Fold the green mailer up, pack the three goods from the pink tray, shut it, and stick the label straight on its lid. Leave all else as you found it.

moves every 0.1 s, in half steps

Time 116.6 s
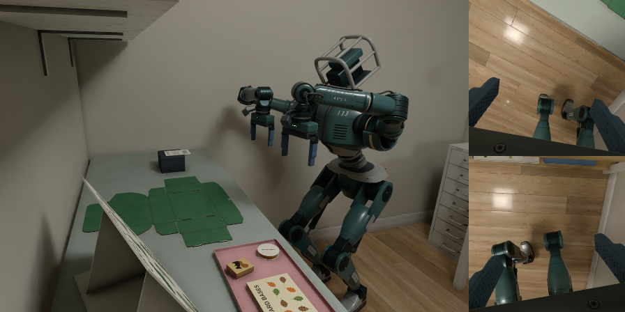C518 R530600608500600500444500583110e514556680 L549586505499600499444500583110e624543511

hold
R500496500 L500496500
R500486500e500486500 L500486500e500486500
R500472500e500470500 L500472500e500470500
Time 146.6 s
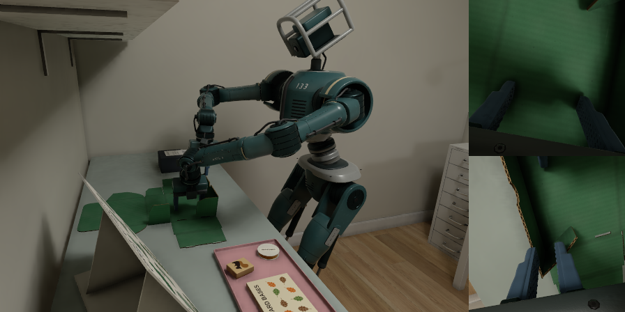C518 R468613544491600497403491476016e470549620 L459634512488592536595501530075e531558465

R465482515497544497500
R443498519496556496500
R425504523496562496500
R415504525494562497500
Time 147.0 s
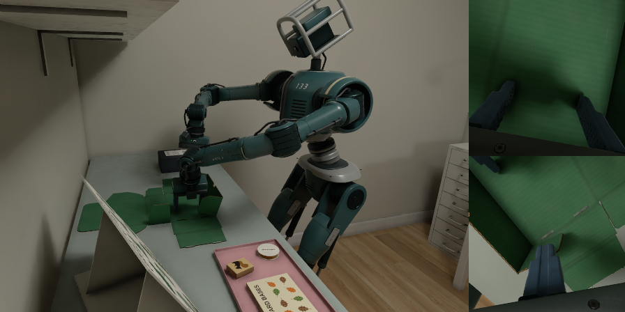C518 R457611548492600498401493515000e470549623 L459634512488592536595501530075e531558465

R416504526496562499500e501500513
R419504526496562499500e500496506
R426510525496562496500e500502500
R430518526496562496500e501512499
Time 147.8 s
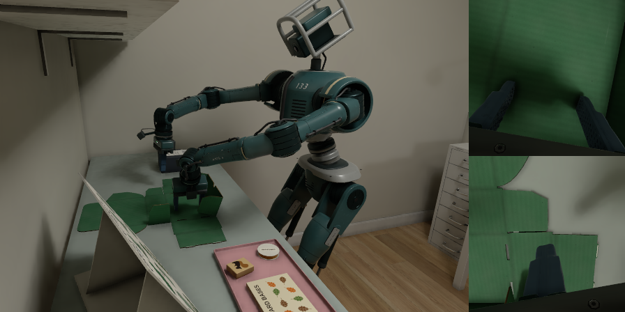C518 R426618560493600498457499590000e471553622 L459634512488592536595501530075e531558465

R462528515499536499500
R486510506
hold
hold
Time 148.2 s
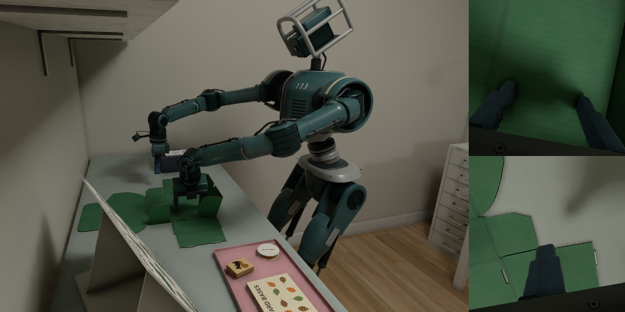C518 R421621562493600498472500596000e471555621 L459634512488592536595501530075e531558465

hold
hold
R496504499
R494506497
hold
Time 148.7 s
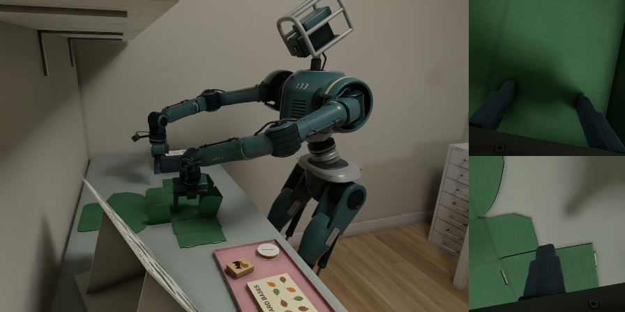C518 R421621562493600498471500596000e471555620 L459634512488592536595501530075e531558465

hold
hold
R494530500
R492556500499498501500
R492558500
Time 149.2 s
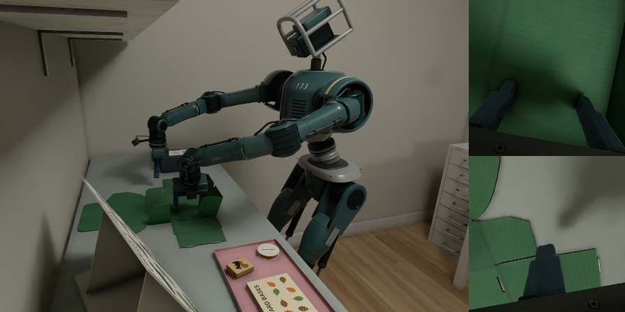C518 R420627562493600498471500596000e472558619 L459634512488592536595501530075e531558465

R493546499500498503500
R496534499
R497526500500500500500
R497516497
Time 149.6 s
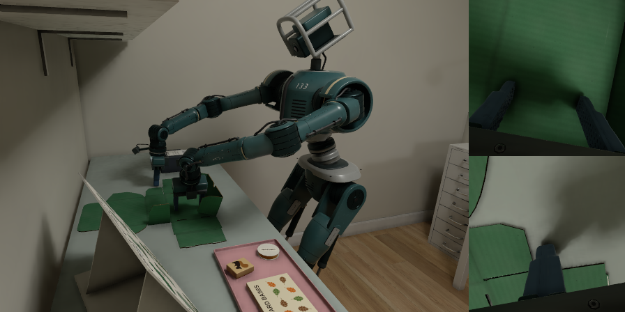C518 R420635562492600498470500595000e473562617 L459634512488592536595501530075e531558465

R500510492
R503506486
R504504479
R503490480499500501500
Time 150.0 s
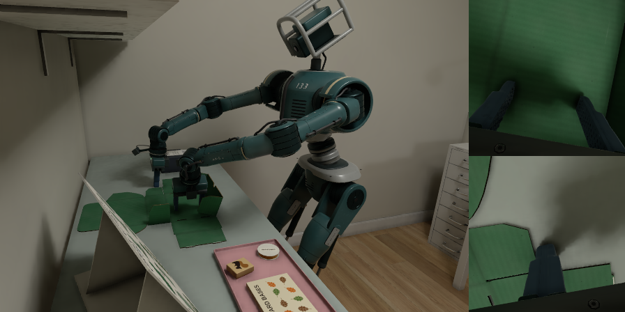C518 R420635560492600498470499595000e473562616 L459634512488592536595501530075e531558465

R502472487499500504500e494478511
R500456483496500507500
R503450475496500507500
R506450463496500507500
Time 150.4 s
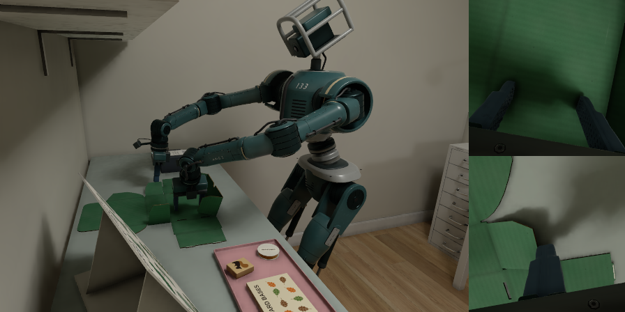C518 R421627558487599497470499595000e472558618 L459634512488592536595501530075e531558465

R507458453496500507500
R510470445496500507500
R512482441494500508500
R512494438496500510500
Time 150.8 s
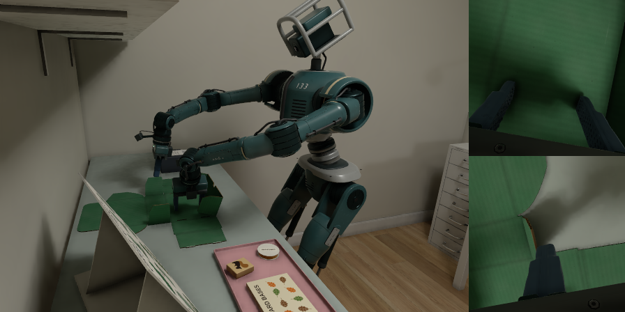C518 R424619547481598494470500595000e471555614 L459634512488592536595501530075e531558465

R513502442497500508500
R513512445497500508500e503498460
R512524449497500508500e506504463
R509536455499500507500
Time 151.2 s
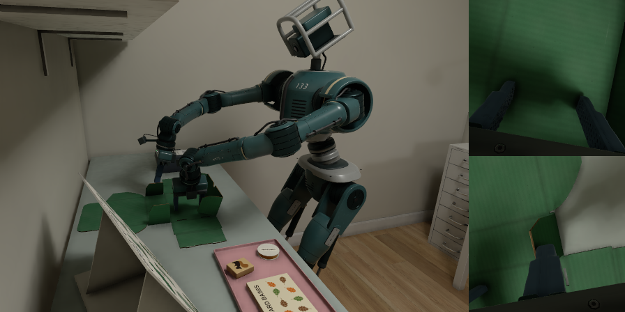C518 R427621535474596492470500595000e472555606 L459634512488592536595501530075e531558465

R507546465497500506500
R504550473497500506500
R502548482497500506500
R500540489
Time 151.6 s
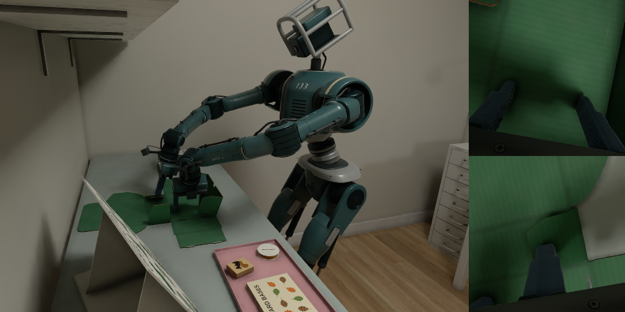C518 R429630529470595490470500595000e475561600 L459634512488592536595501530075e531558465

R499524496
R501482504501500496500
R504446513503496492540
R506428517507480490540
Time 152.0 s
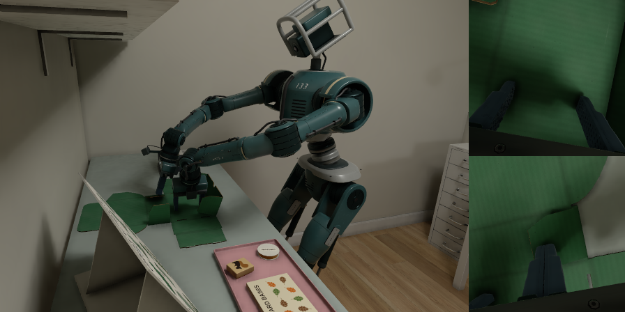C518 R429626530472596491469500595004e474559602 L459634512488592536595501530075e531558465

R510434516513464490540e489458517
R511448514516452490540e493464513
R511458511517442492540e496470507
R506472511516438493540e497478503
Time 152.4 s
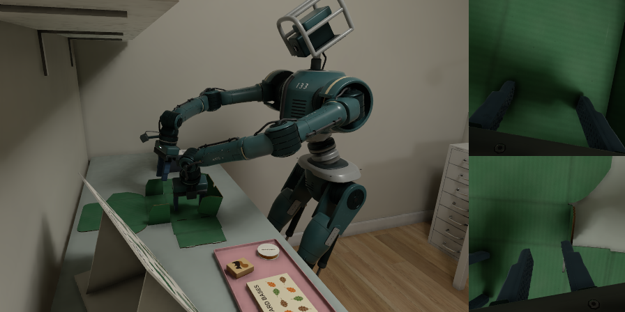C518 R432614533482598493438494578040e472551605 L459634512488592536595501530075e531558465

R500484511514436492540
R494496514513430490540
R490502515510424490540
R486508520510420490540
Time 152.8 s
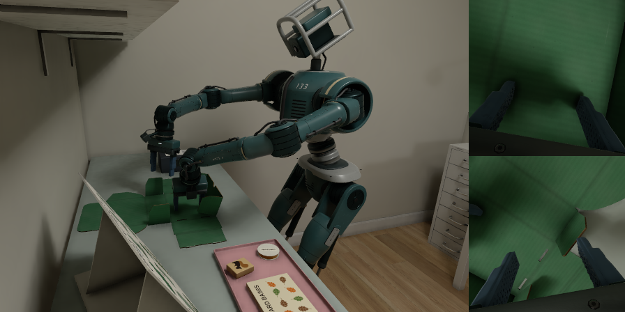C518 R432611536492600495407494536076e472550604 L459634512488592536595501530075e531558465

R483510522509420489534
R477514525509420489500
R474518525507424490500
R483514514504452496500
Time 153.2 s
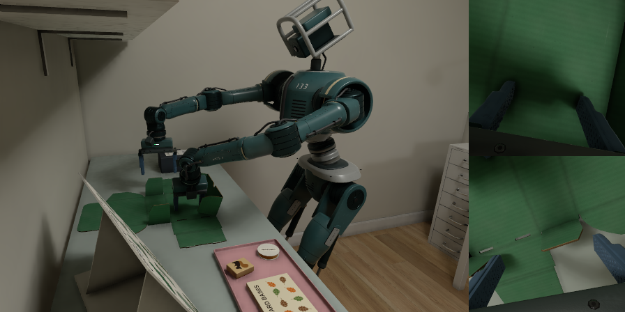C518 R428613542503600500403503477110e473551599 L459634512488592536595501530075e531558465

R493508504501484499500
hold
hold
R494538497e506510489
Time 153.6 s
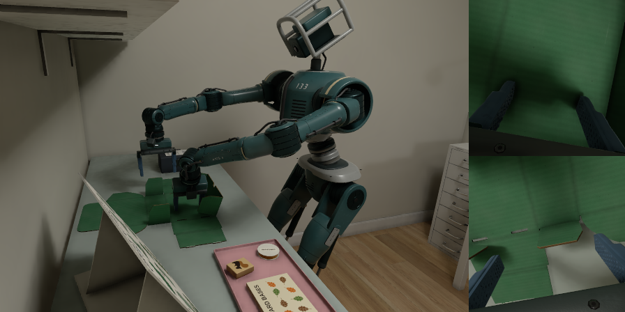C518 R427614543504600501405504470110e473552599 L459634512488592536595501530075e531558465

R492570497
R493566499
R497544500
R504522501
